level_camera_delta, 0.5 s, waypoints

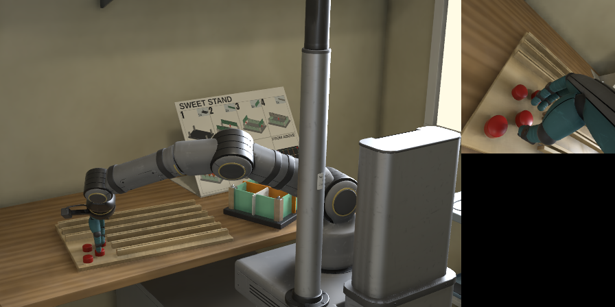R -319 708 1504, 0 100 0, -18 0 98, 34, tips 13 16 104, 18 61 106, 4 63 105. Base. Camera 1597, 0 30 95, 100 0 0

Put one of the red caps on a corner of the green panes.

R500515500500500500483t500507500i500488500m500491500 B500500500
